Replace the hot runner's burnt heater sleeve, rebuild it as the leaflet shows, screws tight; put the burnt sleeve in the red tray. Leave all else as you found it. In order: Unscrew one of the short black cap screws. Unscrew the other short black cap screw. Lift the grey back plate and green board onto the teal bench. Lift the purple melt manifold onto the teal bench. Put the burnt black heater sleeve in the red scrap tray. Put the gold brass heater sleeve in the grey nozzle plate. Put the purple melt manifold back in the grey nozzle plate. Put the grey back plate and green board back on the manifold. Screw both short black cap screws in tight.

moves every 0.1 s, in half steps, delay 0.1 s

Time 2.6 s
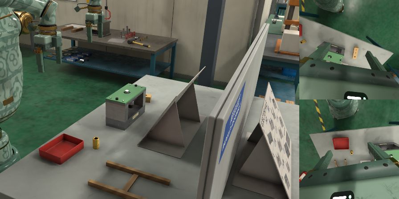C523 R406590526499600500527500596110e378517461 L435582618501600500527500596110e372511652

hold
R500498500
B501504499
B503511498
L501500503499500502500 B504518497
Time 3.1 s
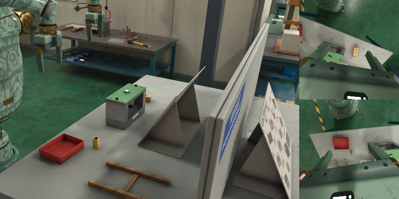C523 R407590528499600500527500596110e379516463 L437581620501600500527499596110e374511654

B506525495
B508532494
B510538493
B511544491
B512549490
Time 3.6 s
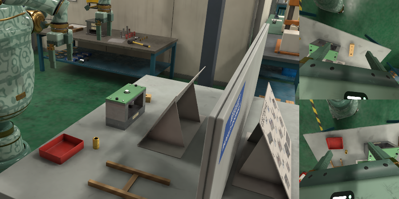C523 R416590542499600500530500595110e387516478 L448581633500600500530500596110e387510669

B513552490
B514555490
B515556489
B515557489
B514557489
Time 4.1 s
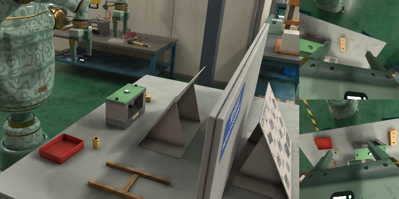C523 R432590565499600500534500594110e401516503 L468581655500600500533500594110e408510693

B514554489
B513551490
B512549491
B511545491
B510538492
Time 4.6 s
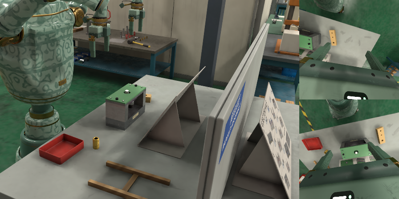C523 R448590586499600500537500593110e413516524 L487582674500600500537500593110e428510714

B508532494
B506526495
B505519496
B503511498
hold
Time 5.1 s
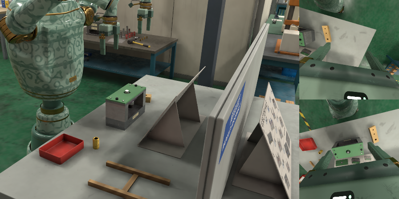C523 R455590595499600500539501592110e420516534 L496582683500600500539500592110e438510724

hold
hold
hold
hold
hold
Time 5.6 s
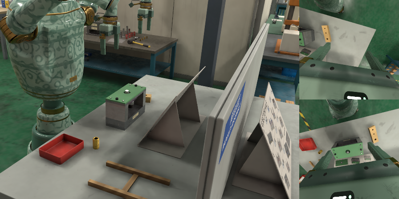C523 R455590595499600500539500592110e420516534 L495582682500600500539500592110e438510724

hold
hold
hold
hold
hold
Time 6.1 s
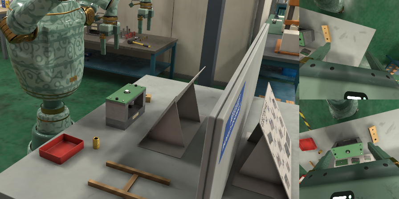C523 R455590595499600500539500592110e420516534 L495581682500600500539500592110e438510724

L498502504498502499500
L499506508494506500500
L502510512491510501500
L503514514487516499500
L500522515484520497500
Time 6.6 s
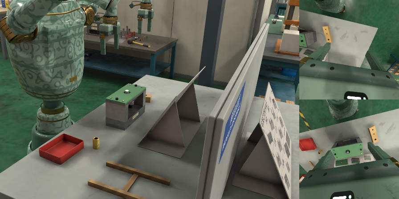C523 R455590595499600500539500592110e420516534 L496584685500600493546506589110e437517729

L501530513482526497500
L501536507481530499500
L502544501479536498500
L501552487478544495500e514596534
L502558470476552494500e526612526
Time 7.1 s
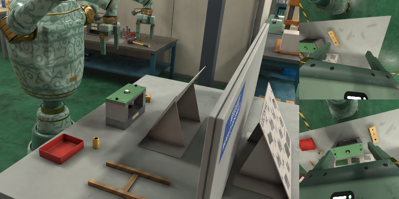C523 R455590595499600500539500592110e420516534 L496597685497596472575521562110e438538741

L503562451475558492500e537614511
L503560432475564487500e545612497
L501558416476570485500e554614479
L497554403478576484500e562608461
L494550396482582481500e570592442
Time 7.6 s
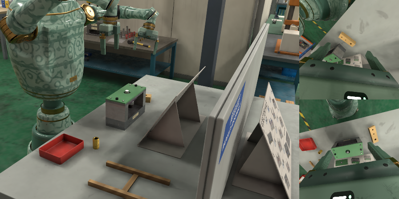C523 R455590595499600500539500592110e420516534 L496612666484589458598519504110e452570737

L492546390485586479500e574578427
L488538384489592474500e576566412
L486526384490594472500e574548401
L483514385493592471500e570530395
L481506390496590468500e563516390
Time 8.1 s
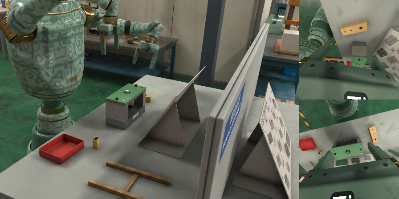C523 R455590595499600500539500592110e420516534 L493622634471591469566496425110e472586712

L481500396499588467500e555504391
L482494403501584468500e546492391
L484488415502576468500e534484399
L484484424503568471500e526478407
L486484436507562473500e520476417
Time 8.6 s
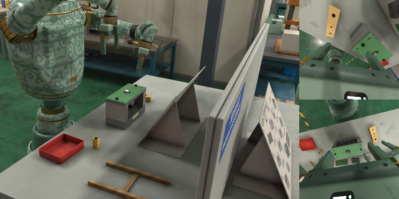C523 R455590594499600500539500592110e420516534 L489620609484598490491489401110e484583683

L488486445508554475500e512476429
L491486455506542481500e506478444
L492488468504532484500e504482458
L493490480503522488500
L496494488500512494500
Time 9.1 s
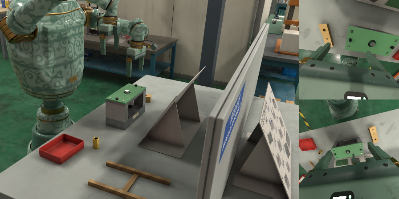C523 R455590594499600500539500592110e420517534 L486617597499600500454499411110e486577668

hold
L499498502500500500500
L499498502
hold
R496500494500502500460 L500502500500504500500
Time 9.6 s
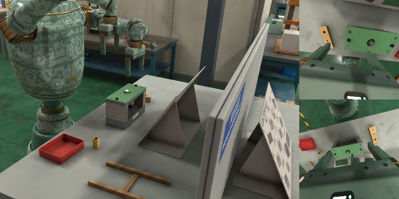C523 R455590595499600500539500592110e420516534 L486616597500600500452500412110e486577667

R490504468500506500460 L500508500500518500500
R486510440500512500460 L498514499500536500500
R487520418500522500460 L498520499500556500500
R491532407500532500462 L498524499500572500460
R502544408500540500500 L498526499500576500460
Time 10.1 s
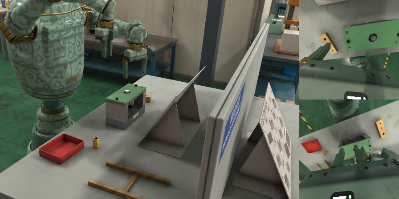C523 R452596575499600501557500582020e413518521 L486622597499600500416500445080e484584667

R515556413498544499500 L500524500498576499460e482548492
R526566422498548499500 L500522500498566499460e484538496
R535574437498548499500 L500520500501554498465e494518500
R538576451498546499500 L498514499501538498500
R540574462500544500500 L500508500500524500500
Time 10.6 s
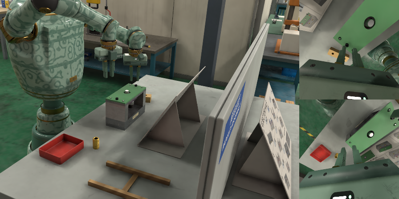C523 R460614558499600500585501553020e413527513 L486627597500600500400500492021e481592666

R536566476501536498500 L499504502500512500500
R528556486499528497500
R520538493499518497500
R512522496499512497500
R504510500
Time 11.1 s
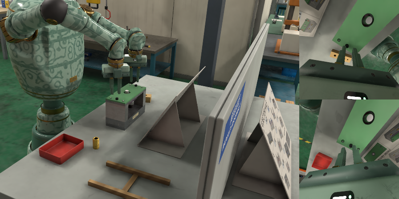C523 R467627553500600500595500530020e418535514 L486627597500600500400500497021e481593666

hold
hold
hold
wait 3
R504510502 L507502499
R507522503 L513506499
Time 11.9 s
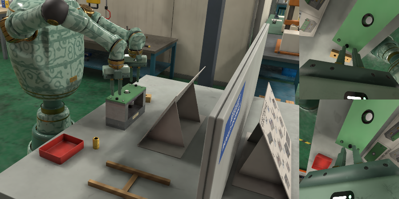C523 R467628554500600500595500531020e419535514 L487628597500600500400500497021e481593666

R506524502 L511516500
R500520500e506522496 L504522500
R497510501e500522489 L498522499
Re498514490 L498516499
R500500500 L498508499
